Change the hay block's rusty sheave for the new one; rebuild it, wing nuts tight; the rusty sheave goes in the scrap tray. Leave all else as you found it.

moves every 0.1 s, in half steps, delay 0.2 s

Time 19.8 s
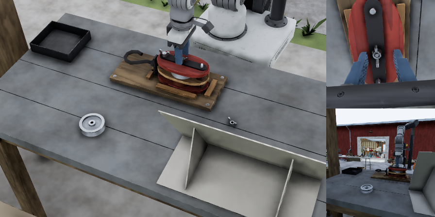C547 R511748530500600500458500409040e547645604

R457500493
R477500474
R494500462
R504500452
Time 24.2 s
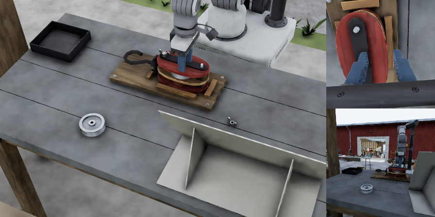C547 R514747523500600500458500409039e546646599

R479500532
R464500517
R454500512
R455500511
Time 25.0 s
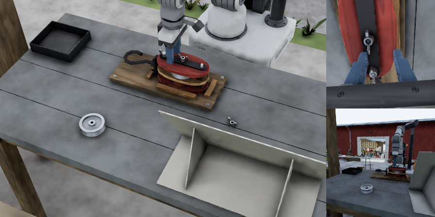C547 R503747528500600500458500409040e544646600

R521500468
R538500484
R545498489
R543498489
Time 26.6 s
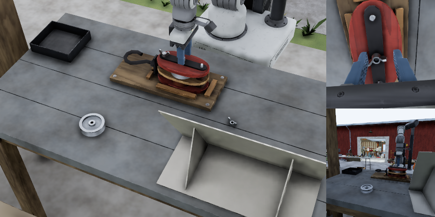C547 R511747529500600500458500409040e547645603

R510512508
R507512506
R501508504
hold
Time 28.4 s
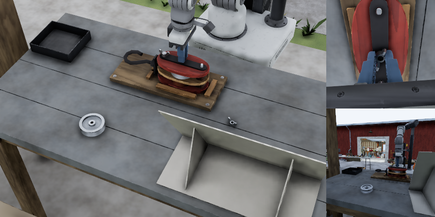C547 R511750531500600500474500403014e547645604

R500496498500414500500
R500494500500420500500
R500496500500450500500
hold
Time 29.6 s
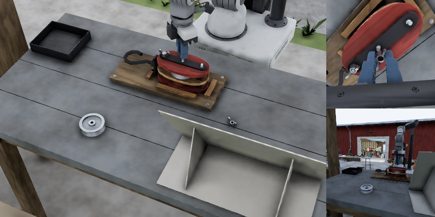C547 R509743527500600500541500409014e546646601

R459532409500552500500
R463554418498554500500
R473574439498554502500
R482588461498550502500
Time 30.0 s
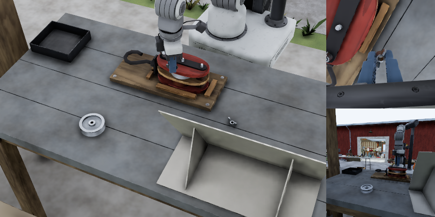C547 R501747509501600501506501400014e537652583

R492596480498546502500
R497596493498540500500
R500580498500532500500
R500560500500522500500
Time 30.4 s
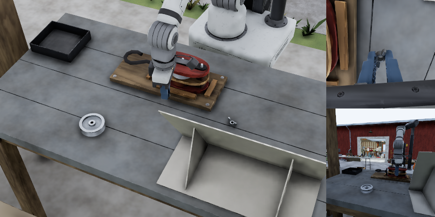C547 R497766501500600500470500405014e531658571

R500540500500512500500
R500526502
hold
hold
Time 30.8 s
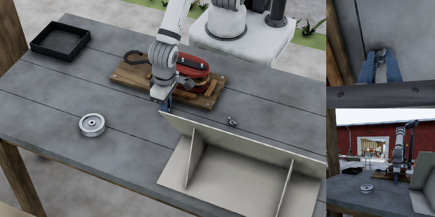C547 R497778501501600500456501410014e529662566

R500502500500500500516
R500500500
hold
hold
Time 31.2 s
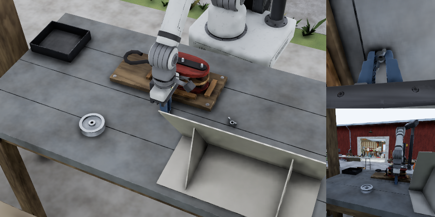C547 R497778501501600500456500410014e529662566

hold
hold
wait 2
R500484500
R500466500500500500510
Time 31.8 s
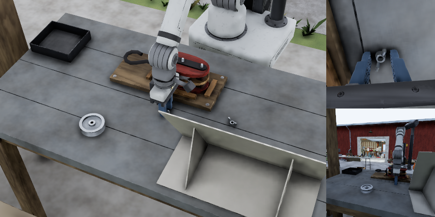C547 R497778501501600500456500410030e529662566

R502442502
R502424502
R499414506
R497412512
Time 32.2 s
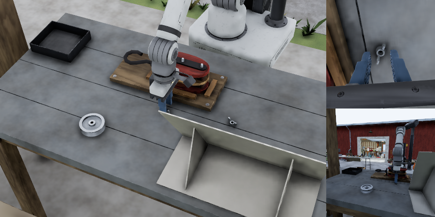C547 R497769501501600500456500410037e531658572

R499416524
R500422539
R496434563
R494448583
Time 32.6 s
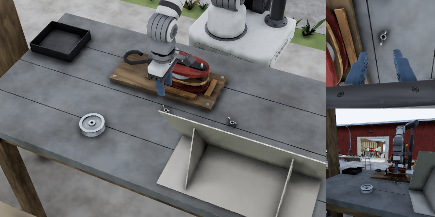C547 R497751505501600500456500410040e536652582

R495468597
R496488603
R497510598
R497526581
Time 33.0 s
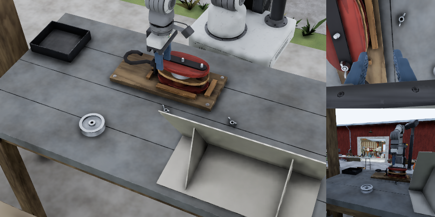C547 R496741523501600500457500410040e542647598

R498532547
R499530516
R500520502
hold
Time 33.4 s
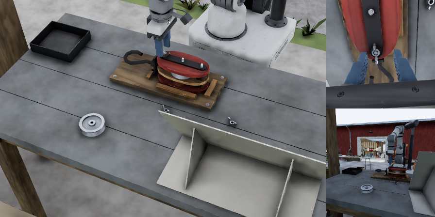C547 R496746537501600500456500410040e544646604

hold
hold
R475500503
R454500506
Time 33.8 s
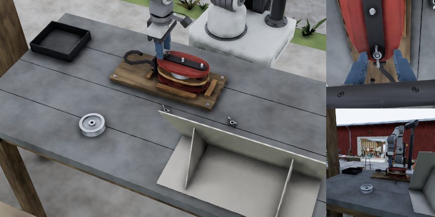C547 R496748537501600500456500410040e544646603

R459500493
R477498474
R494500462
R504500454
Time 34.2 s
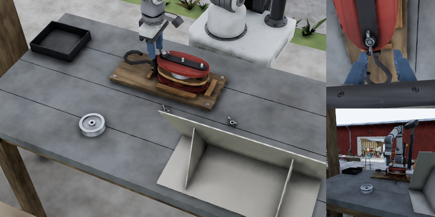C547 R489748537501600500456501410041e540647600

R522500464
R539498482
R546498488
R546498488
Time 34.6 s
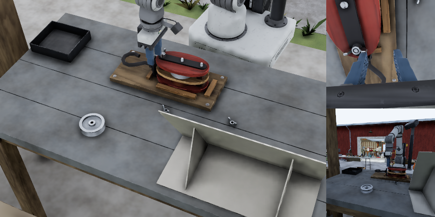C547 R490748530501600501457501410040e539647597

R534500505
R521500525
R510500539500500500500
R497498542
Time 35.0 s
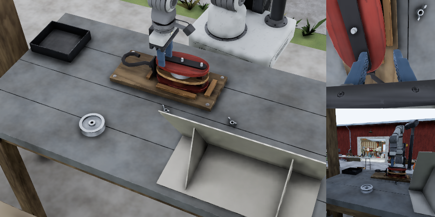C547 R498748529500600500457500410039e543646600

R477498532
R463500519
R455500511
R457500511
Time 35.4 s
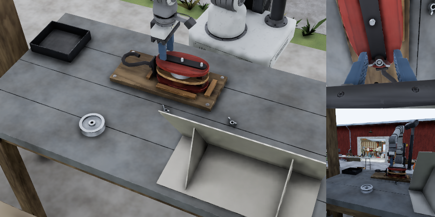C547 R496748536500600500457500410040e544646603

R468498495
R481498475
R493500459
R506500456
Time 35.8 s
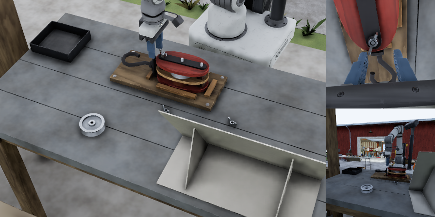C547 R488748536501600500457500410040e540647600

R523500468
R539500482
R546500488
R546500488
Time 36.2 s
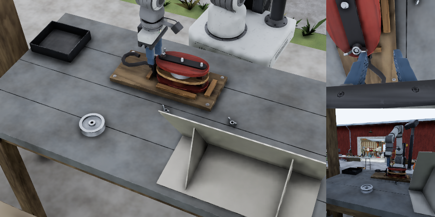C547 R490748530500600501457501410040e540647597

R534500505
R521498525
R510498539
R497498542
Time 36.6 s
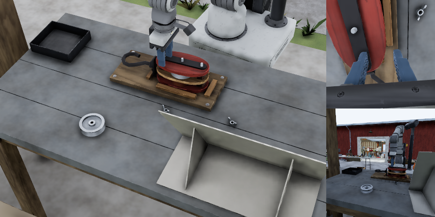C547 R498748529500600500457500410039e543646600

R477500532
R463500519
R455500511
R457500511
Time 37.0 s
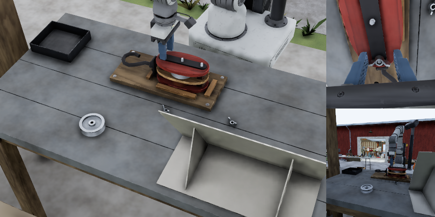C547 R496747536500600500457500410040e544646603

R468500495
R481500475
R493500459
R504498456
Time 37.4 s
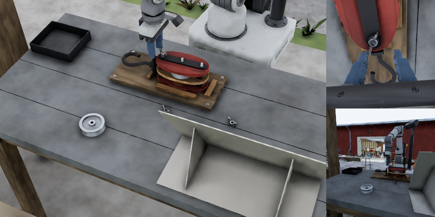C547 R489747537501600500457500410040e540647600

R523498468
R539500482
R546498488
R546500488
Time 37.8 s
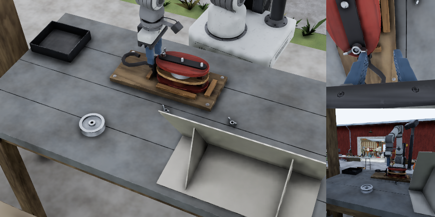C547 R490747529500600501457501410040e540647597

R532500505
R521500525
R510498539
R498498545
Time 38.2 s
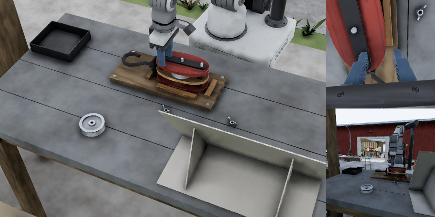C547 R498747529500600500457500410039e543646600

R477498532
R462500516
R455500511
R459500511
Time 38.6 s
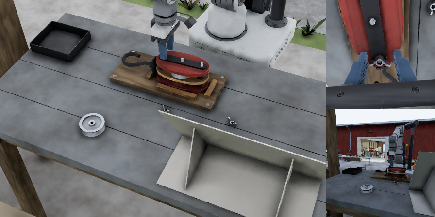C547 R496747536500600500457500410040e544646603

R470498496
R481500475
R491500459
R504500456
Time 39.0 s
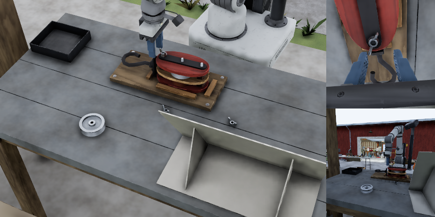C547 R489747536501600500457500410040e540647600

R521500468
R539500482
R546498488
R546498488
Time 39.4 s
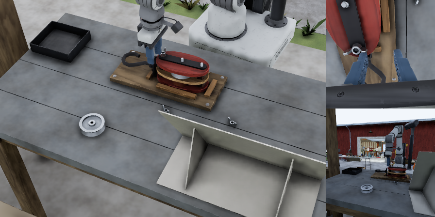C547 R490747529500600501457501410040e540647597

R534500505
R522500523
R512498521
hold
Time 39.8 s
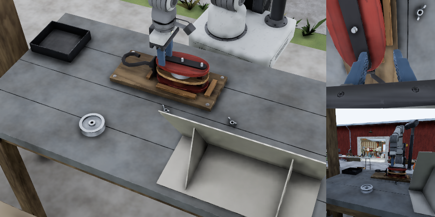C547 R498747529500600500457500410039e543646600

hold
hold
R494500517
R485502530
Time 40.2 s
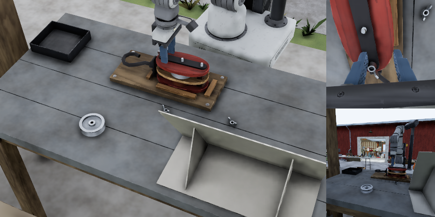C547 R499747531500600500457500410040e544646601

R472500527
R464502515
R479506510
R502510511
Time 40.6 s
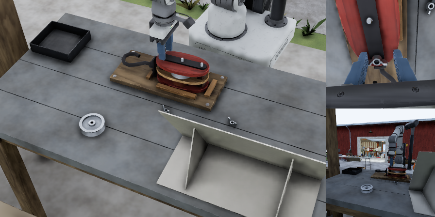C547 R496747535501600500456500410040e543646602

R510512510
R507512506
R502508502
hold
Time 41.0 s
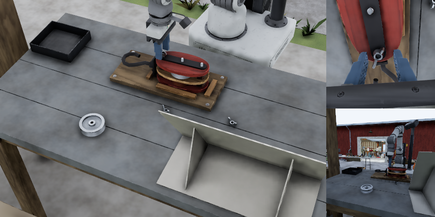C547 R495749537500600500457500410040e543646603

hold
R500500500500500500467
hold
hold
hold
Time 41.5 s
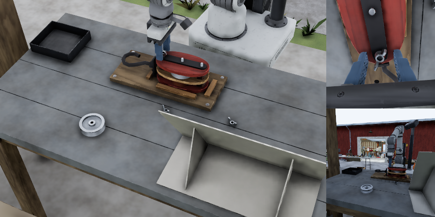C547 R495750537500600500457500410040e543646603

hold
hold
hold
hold
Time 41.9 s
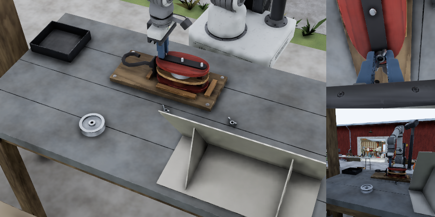C547 R495750538500600500457500410015e543646603

R500500498500480500500
R500500498500448500500
R500498498500424500500
R500498500500416500500
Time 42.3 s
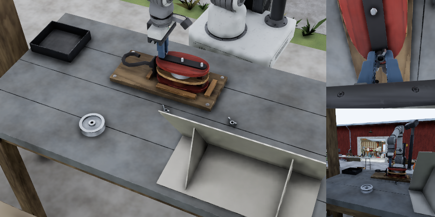C547 R495750538500600500467500406014e543646603

R500496500500414500500
R500494500500414500500
R500494500500434500500
R500498500500468500500
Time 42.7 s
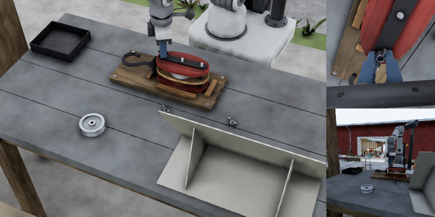C547 R495750537500600500528500404014e544646603

hold
hold
R500484500500502500500
R497468495500506500500
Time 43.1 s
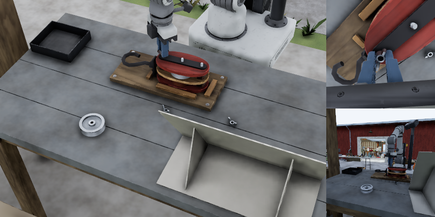C547 R495749537500600500548500412014e544646603

R491464477500512500500
R482472459500520500500
R474486441500528500500
R470496430500534500500
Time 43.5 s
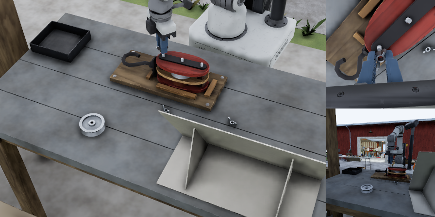C547 R494743534500600500543500410014e543646602

R469510426500538500500
R469524426498538500500
R473540437498538500500
R479552448500538500500
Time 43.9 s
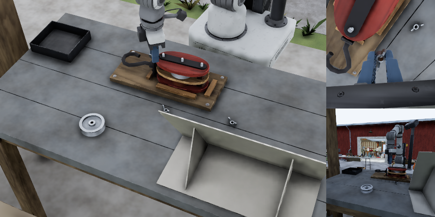C547 R488744519500600501518501402014e535650589

R484566462500538502500
R490578473498538502500
R493586484498538500500
R497590493500536500500
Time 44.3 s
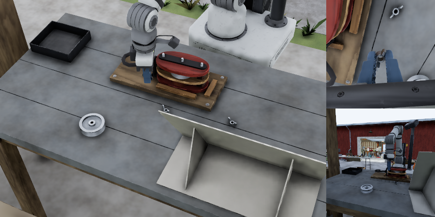C547 R483756509500600501489501401014e528656578

R498580498500530500500
R500560500498520500500
R502540502500510500500
R502524502500504502500
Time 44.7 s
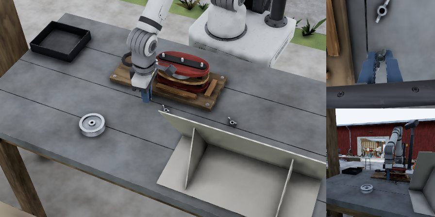C547 R482774507501600500465501406014e523661570

R500512500
R500502500500500500500
hold
hold
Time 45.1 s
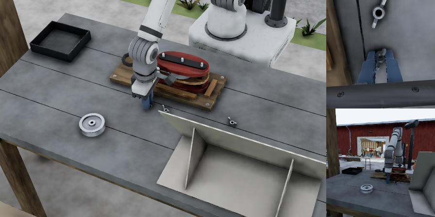C547 R483779508500600500462500407014e522662569

R500500500500500500516
hold
hold
hold
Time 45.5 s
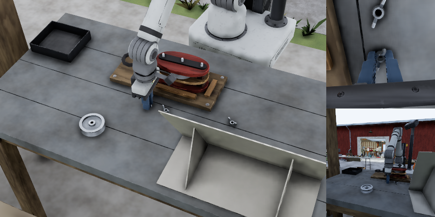C547 R482779507500600500462500407020e522662569

hold
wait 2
R500484502
R500468502500500500512
R502444500
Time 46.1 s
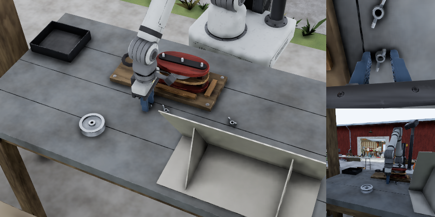C547 R482778507500600500462500407030e522662570

R502426500
R505416503
R510414508
R522418513
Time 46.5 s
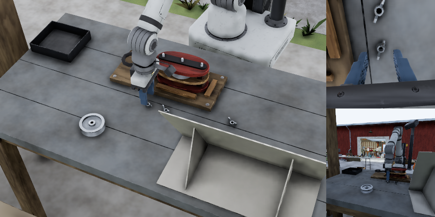C547 R483765508500600500462500407042e527657576

R535426520
R552438532
R569450542
R581466549
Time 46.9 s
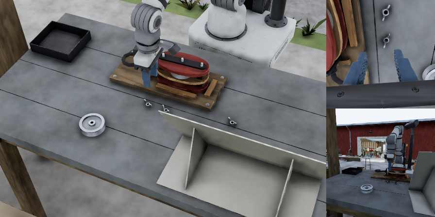C547 R489748511500600500462500407042e535651586

R589484550
R589500550
R583514549
R562530536
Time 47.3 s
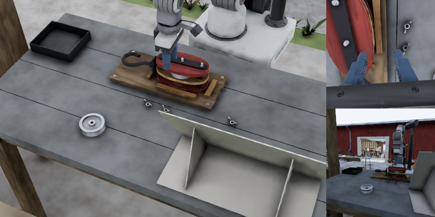C547 R509743523500600500462500407042e546646600

R536542520
R515542507
R505534503
R500518502
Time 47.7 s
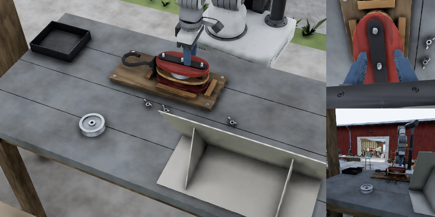C547 R518749528500600500462500407042e548645603

hold
hold
R500498498500500500471
hold
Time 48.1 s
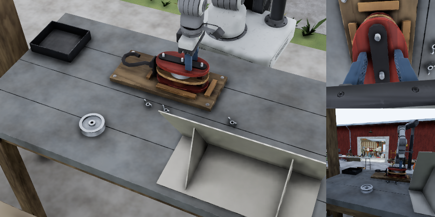C547 R518753528500600500462500407042e548646602

R500500500
hold
hold
hold
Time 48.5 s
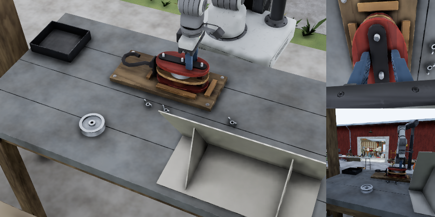C547 R518753528500600500462500407026e548646602

hold
hold
R500484500
R502468500
R514454503
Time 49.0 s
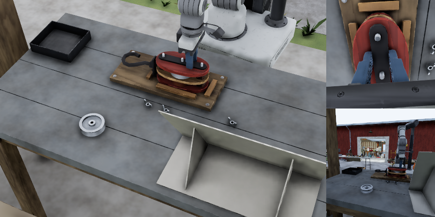C547 R518752528500600500462501407025e548646603

R529452506
R555462510
R581478516
R598492520
